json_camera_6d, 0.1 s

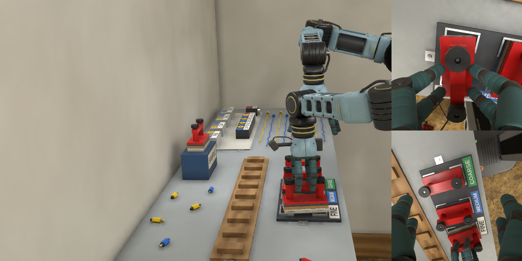R 351 -8 1634, 6 97 24, 89 6 -45, 112, tips 18 -66 131, 19 66 131, -19 66 131, -19 -66 131. L 290 143 1471, 6 97 24, 4 -24 97, 30, tips 19 23 131, 19 -23 131, -19 -24 131, -19 23 131. Base. Camera 596, -6 -97 -24
{"right": {"position": [0.351, -0.008, 1.634], "rotation": [0.450, -0.241, 0.860, 0.891, 0.058, -0.450], "gripper": 0.112, "thumb": [0.018, -0.066, 0.131], "index": [0.019, 0.066, 0.131], "middle": [-0.019, 0.066, 0.131], "ring": [-0.019, -0.066, 0.131]}, "left": {"position": [0.290, 0.143, 1.471], "rotation": [-0.997, 0.052, 0.058, 0.043, -0.239, 0.970], "gripper": 0.030, "thumb": [0.019, 0.023, 0.131], "index": [0.019, -0.023, 0.131], "middle": [-0.019, -0.024, 0.131], "ring": [-0.019, 0.023, 0.131]}, "base": [0.000, 0.000, 0.000]}

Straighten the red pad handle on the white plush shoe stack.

{"right": {"position": [0.351, -0.008, 1.634], "rotation": [0.450, -0.241, 0.860, 0.891, 0.058, -0.450], "gripper": 0.112, "thumb": [0.018, -0.066, 0.131], "index": [0.019, 0.066, 0.131], "middle": [-0.019, 0.066, 0.131], "ring": [-0.019, -0.066, 0.131]}, "left": {"position": [0.290, 0.143, 1.471], "rotation": [-0.997, 0.053, 0.059, 0.044, -0.238, 0.970], "gripper": 0.025, "thumb": [0.019, 0.017, 0.131], "index": [0.019, -0.019, 0.131], "middle": [-0.019, -0.019, 0.131], "ring": [-0.019, 0.019, 0.131]}, "base": [0.000, 0.000, 0.000]}
